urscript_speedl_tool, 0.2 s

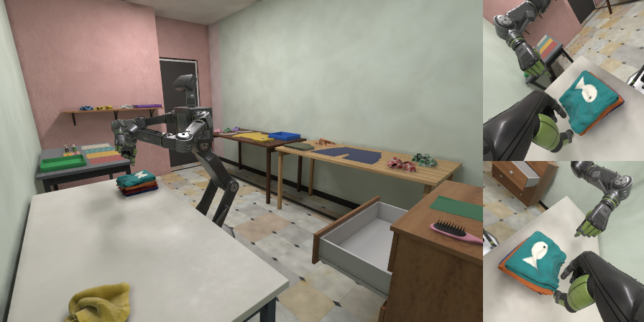R -785 374 1511, -8 100 -6, 58 0 -81, 14, tips 15 27 124, 15 67 125, 6 44 74, -10 40 66, -21 39 59. L -652 374 1331, -8 100 -5, 58 0 -81, 14, tips 15 -26 124, 15 -67 125, 7 -44 74, -10 -40 66, -21 -39 60. Base. Camera 1370, -1 27 96, 100 2 0

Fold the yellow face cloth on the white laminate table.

speedl(in_tool([0.001, -0.010, 0.000, 0.00, 0.00, 0.00]), a=5) # right
rq_move(218) # right
set_thumb([0.000, 0.000, 0.000]) # right
set_index([0.000, 0.000, 0.000]) # right
set_middle([0.000, 0.000, 0.000]) # right
set_ring([0.000, 0.000, 0.000]) # right
set_little([0.000, 0.000, 0.000]) # right
speedl(in_tool([0.001, -0.010, -0.002, -0.01, 0.00, 0.00]), a=5) # left
rq_move(217) # left
set_thumb([0.000, 0.000, 0.000]) # left
set_index([0.000, 0.000, 0.000]) # left
set_middle([0.000, 0.000, 0.000]) # left
set_ring([0.000, 0.000, 0.000]) # left
set_little([0.000, 0.000, 0.000]) # left
set_base([0.010, 0.041, 0.00])
